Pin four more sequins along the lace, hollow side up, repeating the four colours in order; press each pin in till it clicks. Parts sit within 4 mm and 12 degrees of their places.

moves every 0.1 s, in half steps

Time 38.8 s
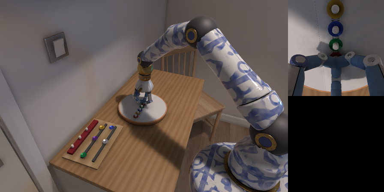C535 R503647443500600501437499578000t500494631i506503631m495503632e544539389

R499492498t500495499i500501496m499500496
R497478497505502505500t500485501i512508501m487507501
R494464491511502509500t500484502i513509502m486508501
R484460479519500516500t500488502i512507503
R471460470522498519500
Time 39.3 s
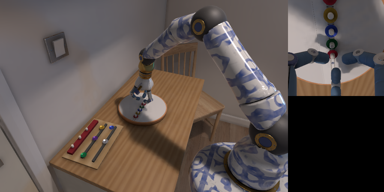C535 R500640440491599510438487577026t500478633i518511633m482510632e546532384

R462464460523500523500
R454470454523500525500
R452480451521500525500
R449486450520498528500
R449492450519498530500
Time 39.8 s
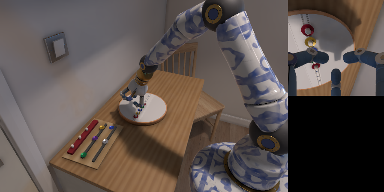C535 R487634429468590529444458571029t500477632i520511633m481511632e548521371

R449496450516498529500
R447498450508498521500
R445500451498498509500
R444502453486498495500
R444504453479498483500
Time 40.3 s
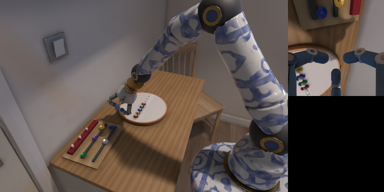C535 R472634415460588528447454571029t500477632i520511633m481511632e544520365

R444506453477498477500
R444510453477498475500
R446516454478500473500
R450524460480500472500
R456528466482500472500
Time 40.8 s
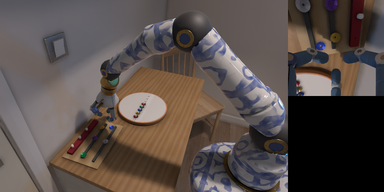C535 R459638403483598509439482577029t500477633i520511633m481511632e529531362

R468530475482500472500
R481526484485500477500
R489520491491498482500
R495510495
R498504501497500497500
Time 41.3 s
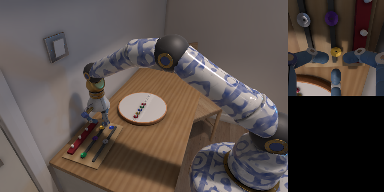C535 R455643400500600500437500578029t500477632i520511633m481511632e520545364

hold
hold
R498514501
R498528501
R498536501
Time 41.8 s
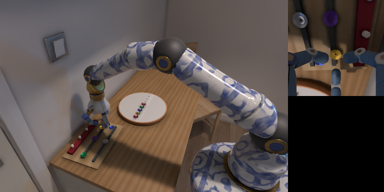C535 R455647400500600499437501578029t500477632i520511633m481511632e519548365

R500534500
R502526499
R500518500
R500510500
hold
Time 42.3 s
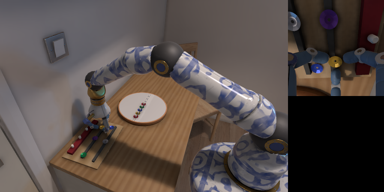C535 R455653400500600500437500578029t500477632i520511633m481511631e517551366

hold
Rm499501502
hold
Rt500505500i496498500m502499502
Rm507496501
R500502500500500500500t500505500i495498500m503498501
Rt500499500i495497500m504498501
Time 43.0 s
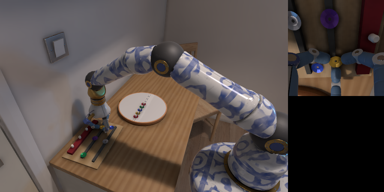C535 R455652400500600500437500578021t500480633i516509633m485509632e517551366

Ri496497500m504498501
Rt500502499i499499499m501499500
Rt500505498i497498497m504498498
hold
R499502498t500505498i496498498m504498498
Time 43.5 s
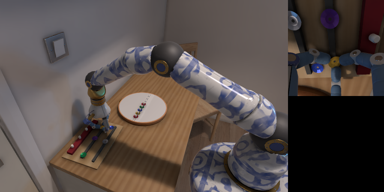C535 R455653400500600500437500578017t500481633i513507632m487508631e517551366

hold
hold
R498492499
R498484501501500502500
R502476501504500507500t500503498i498499498m501498499
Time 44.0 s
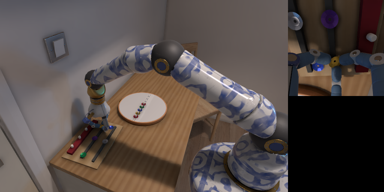C535 R455651400499600500437499578016t500482633i513507633m488508631e518550365

R510470506508500514500t500502499m500498500
R518458512512500522500
R526450520516500527500
R537448531518500528500
R546454541518502528500
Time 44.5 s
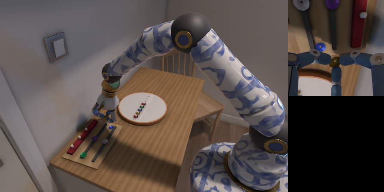C535 R461639406477596513440475576016t500482633i513508632m487508631e529532363

R555464549519502526500
R560472552523502525500
R560484552525502522500
R561492556524502520500
R559496559518502512500
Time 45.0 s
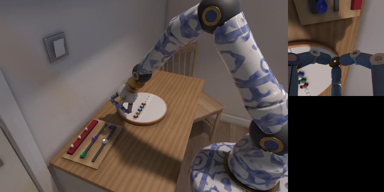C535 R476634421458585532449449569016t500482633i513508632m487508631e544521366

R557498557510502497500
R557500557498502484500
R557500559489502474500
R556502562482502472500
R555506560480502472500m501498499
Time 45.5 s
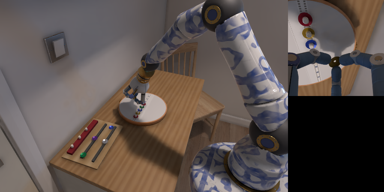C535 R491634436474593527442463573016t500482633i513508632m487508631e549521373

R555514560478502473500m501498500
R552520556476500473500i498499498
R544526548475500476500
R536532540475500478500
R522530527481500482500
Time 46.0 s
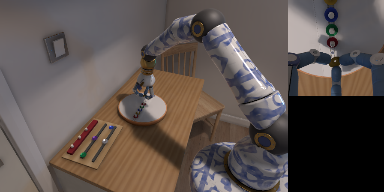C535 R504641448496600505437493578016t500482633i513508632m487508632e547534387

R512522515484500488500
R506512507
hold
hold
hold
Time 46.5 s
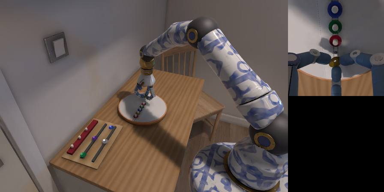C535 R505643449499600500437499578016t500482633i513508632m487508632e546540391

R500512500
R498524501
R498530501
R500528500
R502520499
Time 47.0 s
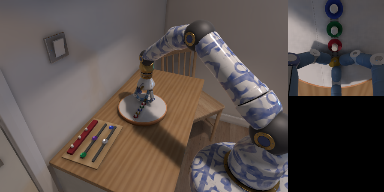C535 R505649449499600500437499578016t500482633i513508632m487508632e545543393

R500514500
hold
hold
hold
Rt500501499i499500499m500499499
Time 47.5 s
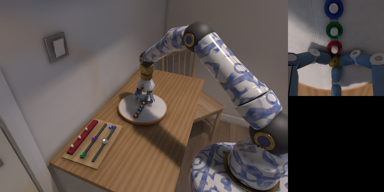C535 R505650449499600500437499578016t500482633i513508632m487508632e544543393

Rt500499500i500500499m501500500
Ri501501500m499501500
Rt500498500i502501500m498501500
Rt500497500i503501500m497501500
Rt500496500i503502500m497502500
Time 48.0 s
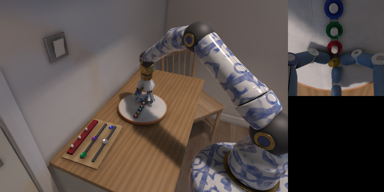C535 R505650449499600500437499578021t500479633i515509632m486509631e544543393

Rt500495500i505503500m494503500
Rm495502501
Ri504502501
hold
hold
Rt500501500
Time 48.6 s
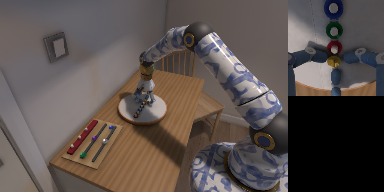C535 R505650449499600500437499578032t500475632i520512633m481511632e544543393

Rt500501500m499500500
hold
hold
R500486500t500501500i499499500m501500500
R499472498t500503499i496497498m504498498
R494460491505498503500t500504498i495497497m505497497
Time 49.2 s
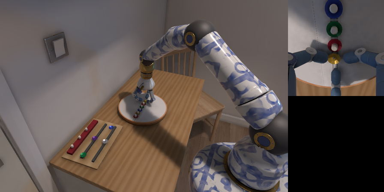C535 R505647449499600500437499578029t500477632i519511632m481511632e545542392

R483456482513494509500t500502500i499499500m501499500
R466452468521490515500i499500500m500500501
R453452455524488518500t500502500i497499500m502499500
R442462447524486520500t500500501i501501501m499501501
R437474442525486522500
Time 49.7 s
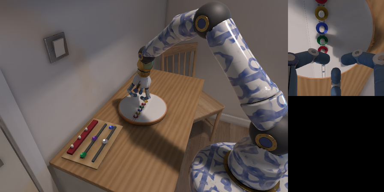C535 R495636441485597517432477570022t500480632i515509631m484509631e547527380

R436484441523486525500
R436490439524486527500
R436496441522486527500
R434500439519486526500
R432500442511486518500
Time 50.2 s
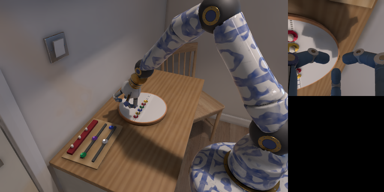C535 R477633425460586533433448554026t500479633i518511632m482511632e545521369

R432500442502486508500
R430500442493486496500
R429500443485486483500
R429502443483486476500
R429504445483486476500
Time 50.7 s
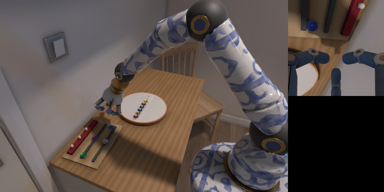C535 R458634410463590522423457548026t500479633i518511632m482511632e536526364

R431510444485486475500
R431518444484486473500
R439528450486486471500
R448532460488486472500
R466530474490488478500
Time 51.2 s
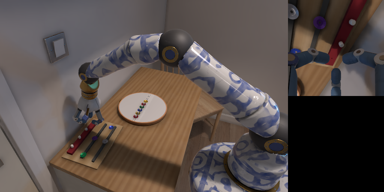C535 R442640396486599506410485541026t500479633i518511632m482511632e520544364

R479524485493492483500
R490512494
R498504499499498498500
hold
hold
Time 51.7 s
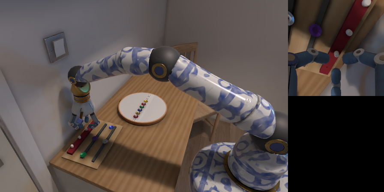C535 R440643393494600503408493538026t500479633i518511632m482511632e515553364

R496514501t500503500i498498500m502499500
R494528500t500502499i499499499m501499499
R494532500t500504498i496497498m504497498
R498528501t500499500i500500501m500500501
R500514500t500501499i498499499m502499499
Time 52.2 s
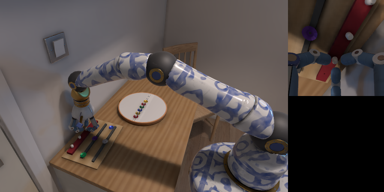C535 R439649393493600503408493538020t500482632i515509631m484509631e514557365

R502506499t500500501i500500501m500500501
Rt500501500i498499499m501499499
Rt500502499i496498498m504498498
Rt500504501i497499501m503498501
Rt500504501i497498502
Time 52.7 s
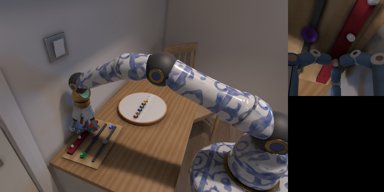C535 R439650393493600503408493538015t500484631i513507631m487507631e514558365

Rt500504501i498499502m502499502
Rt500504500i496498500m504498500
Rt500504500i495497500m504498500
Rt500505500m504498500
Rt500501499i498499499m502499499
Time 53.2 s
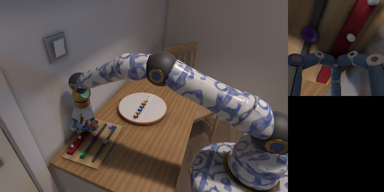C535 R439650393493600503408493538007t500489633i509506634m490506633e514557365

Rt500503496i495497494m506497495
Rt500506494i491494491m509494492
Rt500507494i490494491m510494491
Rt500507496i491495493m509495493
hold
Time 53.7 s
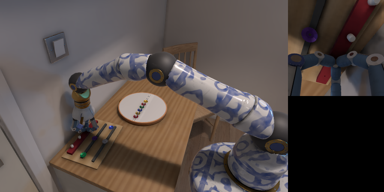C535 R439650393493600503408493538005t500489631i509505631m491505631e514558365

hold
R500486500
R501474502
R505464505502504506500
R516460512506508513500
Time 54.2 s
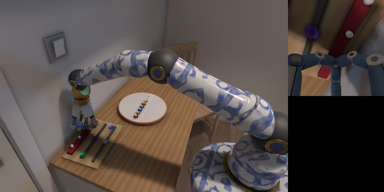C535 R439645394492600503408491539005t500489632i509505631m491505631e515554364

R533454524508510523500
R549454536511512526500
R563460547512512528500
R570470553514514527500
R575482554516514527500
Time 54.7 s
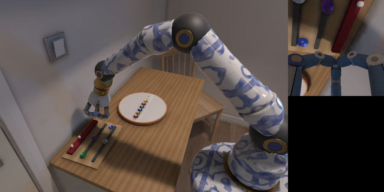C535 R452635404470594515418466546005t500489632i509505631m491505631e531531364

R575490556515514525500
R573496557516514522500
R574500559518514520500
R571500557511514511500
R572500559502514499500
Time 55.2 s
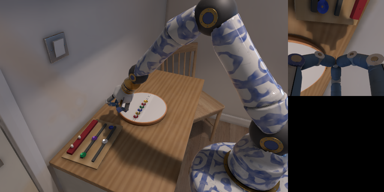C535 R471633420456584532433445550005t500489632i509505631m491505631e544521367

R568500558492514486500
R568500558485514477500
R568502560480514472500
R569504562476514473500t500507495m508494494
R569512562474514474500
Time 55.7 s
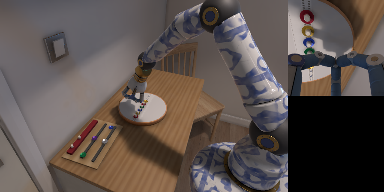C535 R490634436476594524431466564005t500489632i509505631m491505631e548523375

R566518559475514476500e505540557
R558526553475514478500
R549532545476514480500
R531532529479510483500
R519526518484508488500
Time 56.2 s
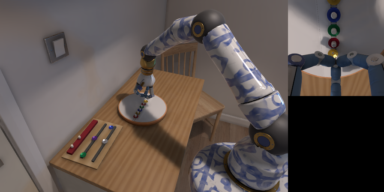C535 R504641448497600504436495576005t500489632i509505631m491505631e548536389

R508518508490504492500
R503512503497502497500
R500506500
R499502498
hold
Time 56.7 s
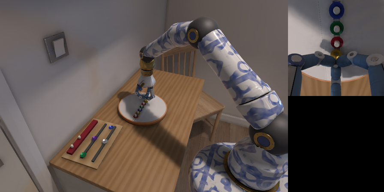C535 R505644449500600500437500578005t500489632i509505631m491505631e546540392

hold
R499504502
R497510505
R497512503
R498510501
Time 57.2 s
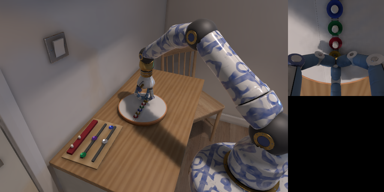C535 R505646449500600500437500578005t500489632i509505631m491505631e546541393

R500508500
R500508500
R500510500
R500512500
Ri491496495
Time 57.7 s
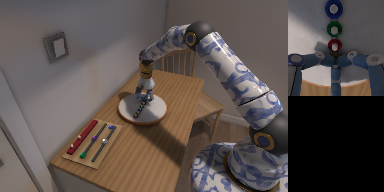C535 R505648449500600500437500578005t500489631i509505631m491505631e545543393

hold
hold
Rt500504497i495498497m504497497
Rt500499500i500499500m501500500
Ri501500500m499500500
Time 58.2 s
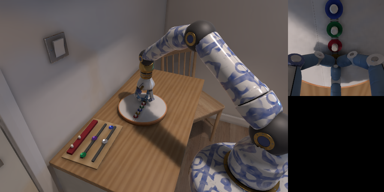C535 R505648449500600500437500578006t500488632i509505632m490505631e545543393

Rt500498500i501501500m499501500
Rt500498500i502501500m498501500
Ri502501500m498501500
Rt500498500
R500500500t500499500
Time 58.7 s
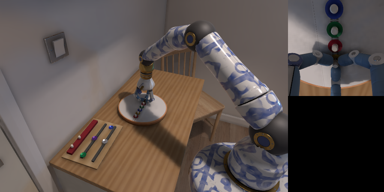C535 R505649449500600500437500578012t500486632i512506632m488506631e545543393

R500494500i501501500
R501484498m499501501
R501476498t500499501i501501501
R502474499i501501501m499501501
R500480500
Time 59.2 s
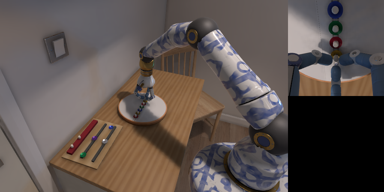C535 R505644449500600500437500578014t500485633i513507632m487507632e546541392

hold
hold
hold
Rt500505500i496497500m504498500
hold
Rt500505500i496497500m504498500
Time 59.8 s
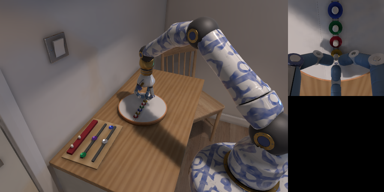C535 R505643449500600500437500578009t500488633i511506633m489506633e546540392

Rt500505500i495498500m504497500
Rt500505500i495498500m504497500
Rt500505500i495498500m504497500
R500504500t500501499i499499499m501499499
R500510500t500503498i496497497m504498497
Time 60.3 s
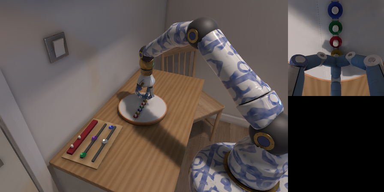C535 R505644449500600500437500578000t500493634i507504634m493504634e546540392

R500514500m505498497
R500516500t500504498
R500518500t500507496i492495494m508495494
R500522500t500513490i483490485m517491485
R500518500t500519484i476486475m524487475
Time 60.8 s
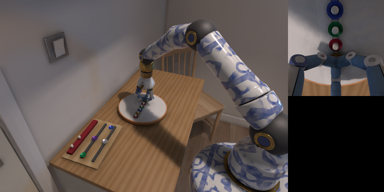C535 R505647449500600500437500578000t500493633i506505633m493504633e545542393

R502514499t500519484i476485475m524486475
Rm523487477
Ri478486477
hold
R500506500t500514490i481488482m520489483
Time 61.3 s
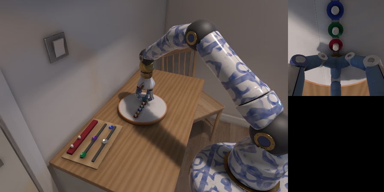C535 R505647449500600500437500578000t500494631i505504631m494503631e545542393

R500496500t500496505i498498502m502499502
R499482498503502503500t500471514i524513513m479513512
R498470494508506508500t500465514i534519514m467520514
R493458489516510512500t500468509
R483452482521514517500i519511504m481511505
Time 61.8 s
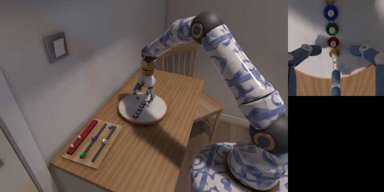C535 R504640448494599509442489581065t500460646i535520646m465520646e547535389

R473452470522516521500
R464454460523516525500
R459464455520514528500t500498500
R453474450518514528500
R451484449517514531500
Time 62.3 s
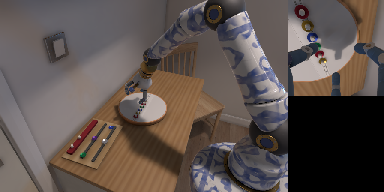C535 R492631437473592529460462583074t500455646i539523647m461522647e550521374

R448490446515514533500t500499500
R448496446512514530500
R449500448508514521500
R447504448506516507500
R445506449503518495500
